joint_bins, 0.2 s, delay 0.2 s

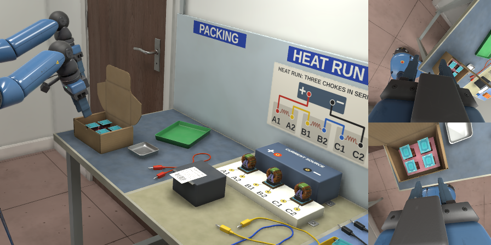R joints -32 0 108 -7 -90 28, 452 -16 149, 33 6 -94, 6 -100 -4, 42. L joints 12 10 103 11 -103 27, 523 266 180, 20 -15 -97, 56 -79 24, 54. Torso joints 794. Base. Camera -52 -1445 719, 50 78 -37, 85 -52 5

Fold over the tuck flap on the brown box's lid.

154 136 122 159 129 58 82 133 138 111 160 123 161 82 128 128 128 128
